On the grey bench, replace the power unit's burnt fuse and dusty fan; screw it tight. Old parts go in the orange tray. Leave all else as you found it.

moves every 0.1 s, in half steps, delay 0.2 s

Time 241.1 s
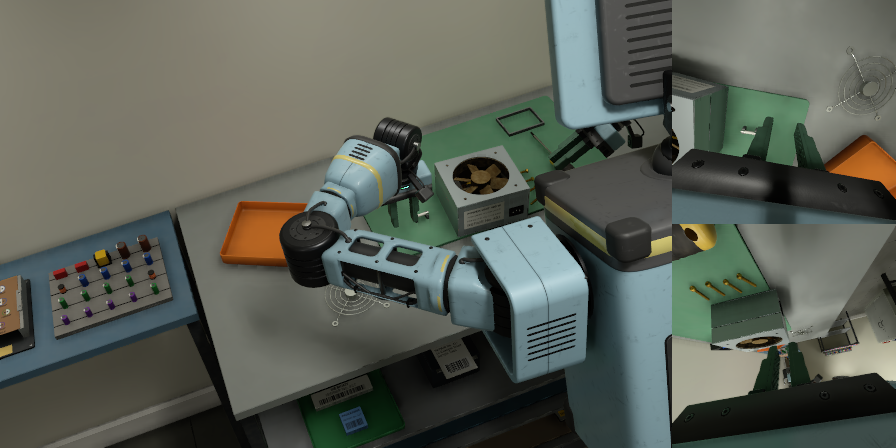C546 R576774544422559480525500403014e691745530 L503787530499600500404499472031e467729467

L573478567500504500500
L555486552
L528494528502502500500
L509498509
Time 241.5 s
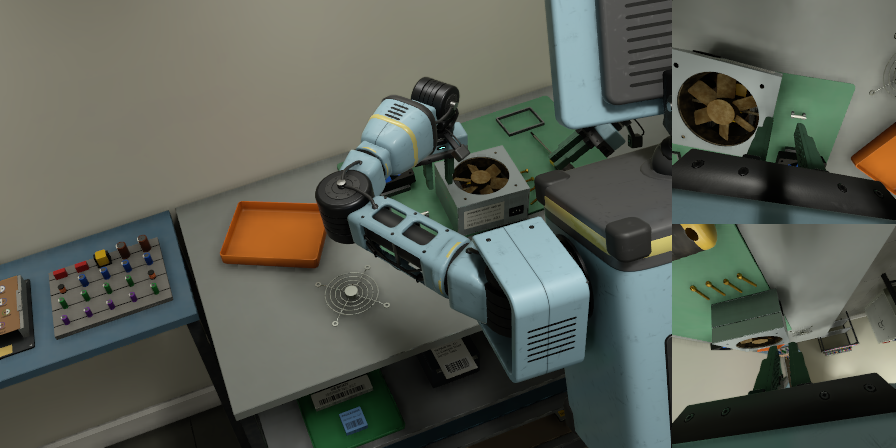C546 R576774544422559480525500403014e691745530 L520781546499600499403499474031e480728483

L500500500
hold
hold
hold
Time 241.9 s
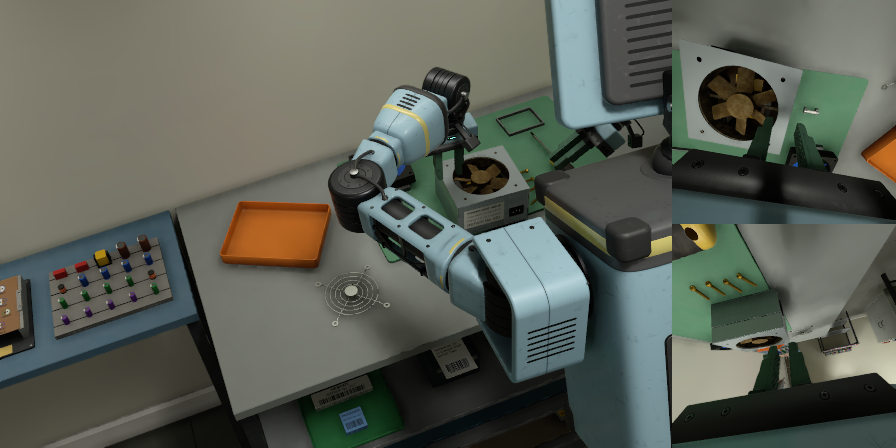C546 R576774544422559480525500403014e691745530 L523781549500600500403500475031e481728484

hold
L500518500
L500536498
L502540498
L502530500
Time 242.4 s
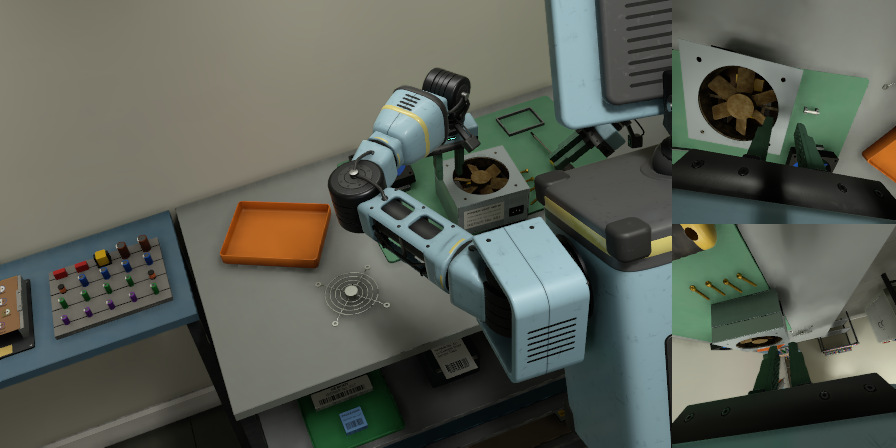C546 R576774544422559480525500403014e691745530 L523782549500600500403500475031e481728484

L500518500
hold
hold
L500500500500500500469
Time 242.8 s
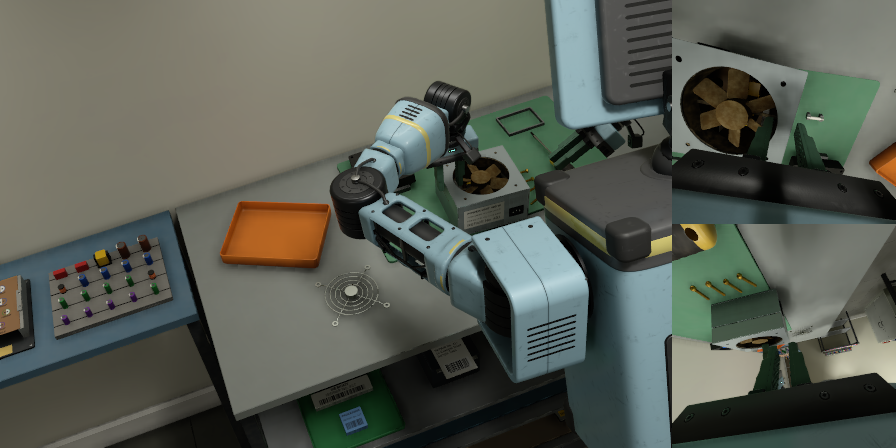C546 R576774544422559480525500403014e691745530 L523789549499600500403499475031e482732484

hold
hold
hold
hold
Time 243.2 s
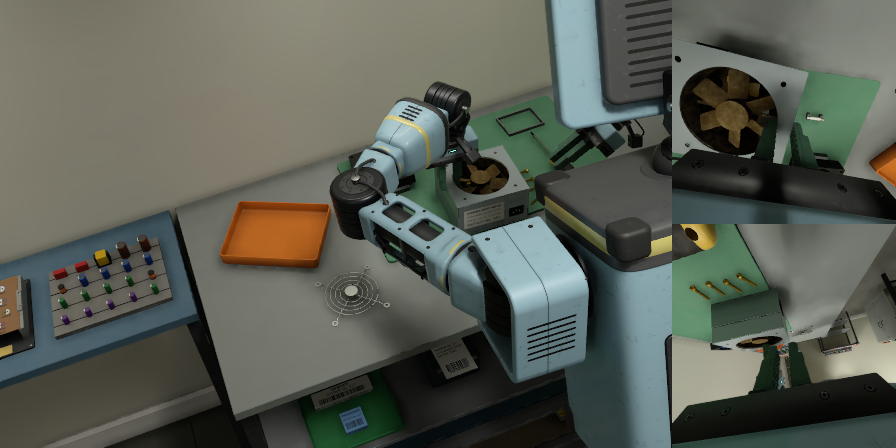C546 R576774544422559480525500403014e691745530 L523789549499600500403500475020e482732484

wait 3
L500472500
L498444500
L491428495
L478432481
L443456458500498500500e454476455
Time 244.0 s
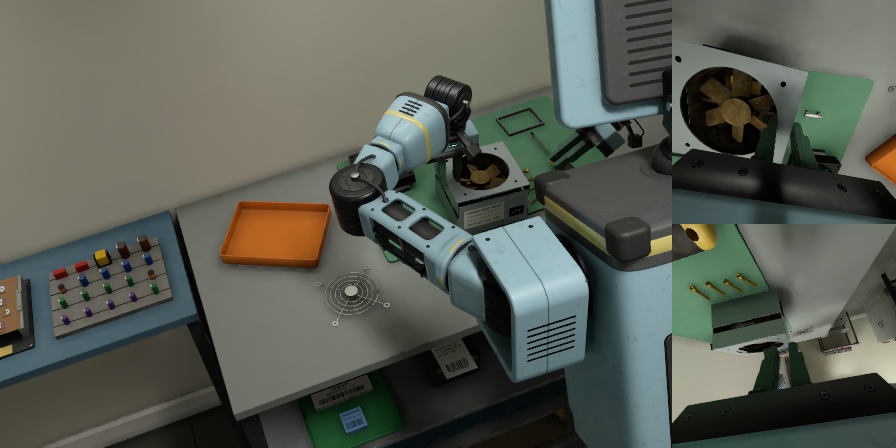C546 R576774544422559480525500403014e691745530 L523784549499600500403499475020e481729484

L418486436500496498500e433490428
L405504426e428500409
L404506424500496498500e435502404
L406508424e443502401
